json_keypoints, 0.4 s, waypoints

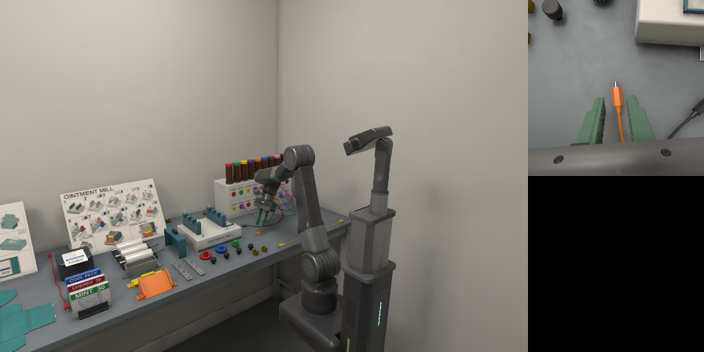R 512 -33 60, -8 44 -89, 98 18 0, 24. Base. Camera -720 867 732, 77 -58 -27, -60 -80 -1
{"arm": {"points": [521.2, -85.9, 167.4, 489.9, -37.2, 60.0, 533.4, -29.2, 60.1]}, "base": [0.0, 0.0, 0.000]}

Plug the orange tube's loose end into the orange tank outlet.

{"arm": {"points": [523.7, -77.0, 121.2, 490.4, -28.2, 14.4, 533.6, -18.8, 14.4]}, "base": [0.0, 0.1, 0.000]}
